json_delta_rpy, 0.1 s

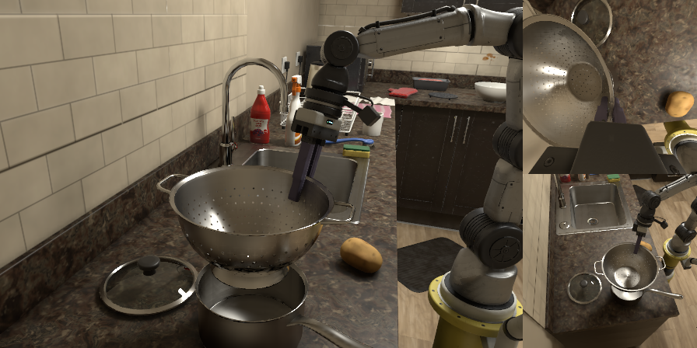R 346 158 208, 16 27 -95, -42 -85 -31, 8. Camera 232 782 491, 26 -89 -37, -96 -29 3

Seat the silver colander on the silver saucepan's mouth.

{"arm": {"position": {"x": -1.7, "y": 3.8, "z": -16.8}, "grip": 0.00}}
